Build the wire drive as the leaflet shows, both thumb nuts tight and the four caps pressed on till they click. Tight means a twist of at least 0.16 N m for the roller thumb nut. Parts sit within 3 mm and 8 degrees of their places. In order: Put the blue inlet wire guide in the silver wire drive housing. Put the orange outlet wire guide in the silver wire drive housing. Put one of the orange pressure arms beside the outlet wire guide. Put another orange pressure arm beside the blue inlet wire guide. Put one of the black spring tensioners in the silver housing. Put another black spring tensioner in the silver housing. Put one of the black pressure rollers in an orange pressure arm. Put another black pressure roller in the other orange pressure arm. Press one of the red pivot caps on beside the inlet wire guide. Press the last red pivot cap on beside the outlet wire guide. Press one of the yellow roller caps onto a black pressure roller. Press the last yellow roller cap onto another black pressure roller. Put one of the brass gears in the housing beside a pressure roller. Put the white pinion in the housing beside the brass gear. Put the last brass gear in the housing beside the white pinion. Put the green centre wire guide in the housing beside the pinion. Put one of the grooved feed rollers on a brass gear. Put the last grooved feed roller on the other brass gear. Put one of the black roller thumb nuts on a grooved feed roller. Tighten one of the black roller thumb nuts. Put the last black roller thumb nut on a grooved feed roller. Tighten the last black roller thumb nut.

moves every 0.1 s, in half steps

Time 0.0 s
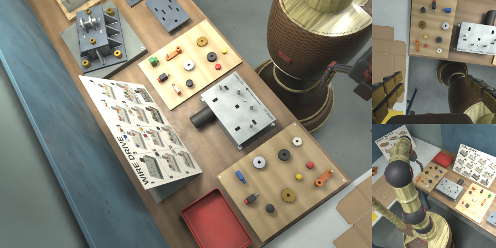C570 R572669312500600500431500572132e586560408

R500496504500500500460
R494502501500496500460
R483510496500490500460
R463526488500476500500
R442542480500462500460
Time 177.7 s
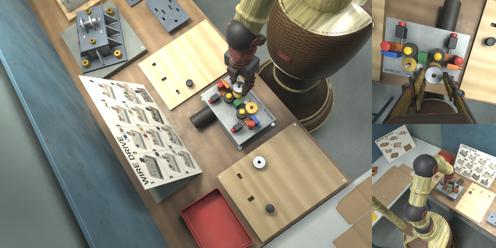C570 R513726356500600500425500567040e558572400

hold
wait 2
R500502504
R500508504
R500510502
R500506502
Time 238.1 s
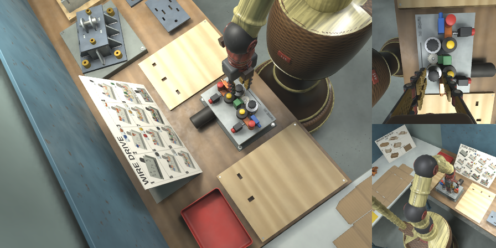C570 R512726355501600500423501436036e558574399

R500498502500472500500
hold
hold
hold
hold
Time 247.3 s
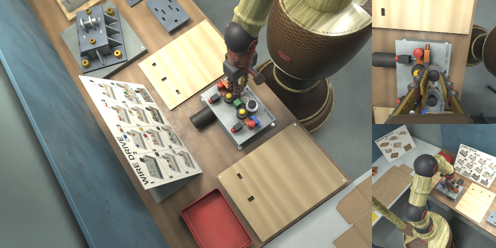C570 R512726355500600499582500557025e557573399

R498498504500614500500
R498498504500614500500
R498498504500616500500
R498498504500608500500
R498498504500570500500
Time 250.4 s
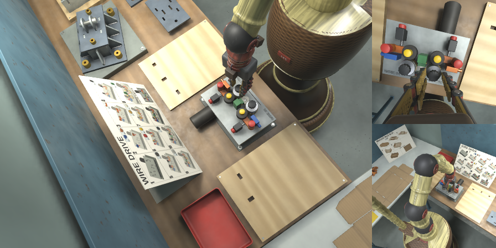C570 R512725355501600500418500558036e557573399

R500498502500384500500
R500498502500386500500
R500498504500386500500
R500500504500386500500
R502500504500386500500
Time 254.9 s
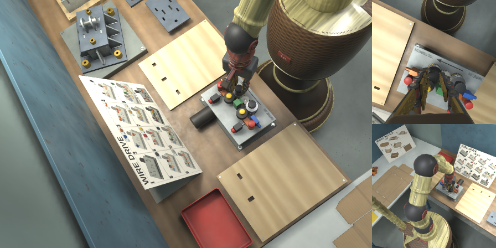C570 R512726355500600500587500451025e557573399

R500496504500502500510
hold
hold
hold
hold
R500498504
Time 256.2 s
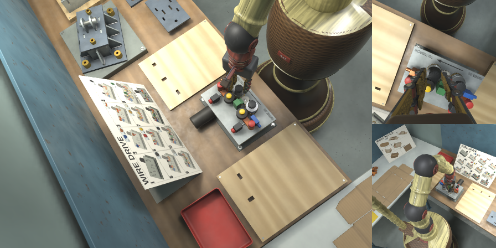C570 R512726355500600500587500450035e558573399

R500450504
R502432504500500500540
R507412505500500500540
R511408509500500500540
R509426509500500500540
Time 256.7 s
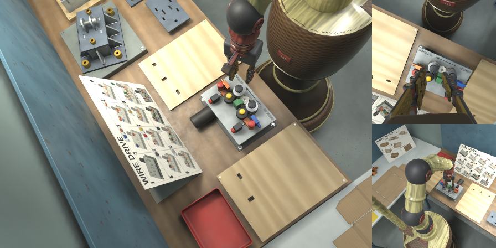C570 R514706356499600499587500450040e568566409

R507454507502500500540
R502478504502500498540
R500492502500500498540
R500498502500500498540
R500498504500500500540
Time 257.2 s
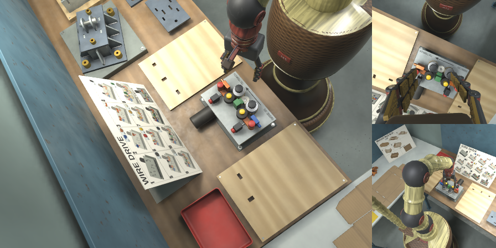C570 R514703356500600500587500450083e571564412

R500496504500500500540
R500496504500500500540
R500496504500500500536
hold
hold
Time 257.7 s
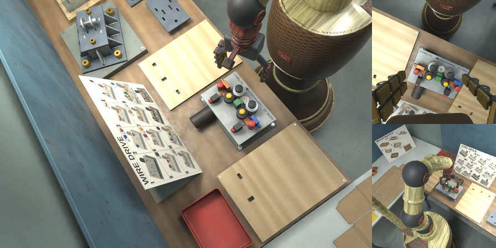C570 R514703356500600500587500450122e571564412

R500498502
hold
hold
hold
hold
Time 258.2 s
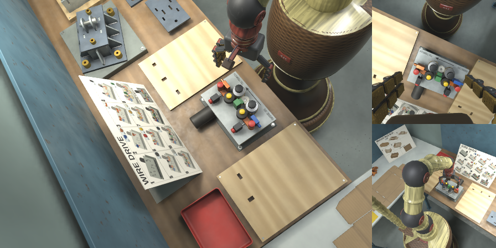C570 R514703356500600500587500450132e571564412

hold
hold
hold
hold
hold
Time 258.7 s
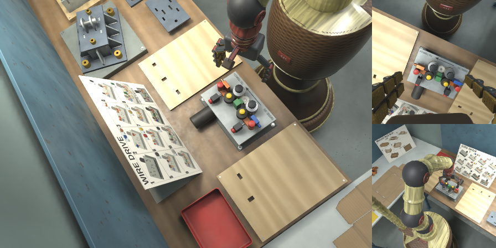C570 R514703356500600500587500450132e571564412

done
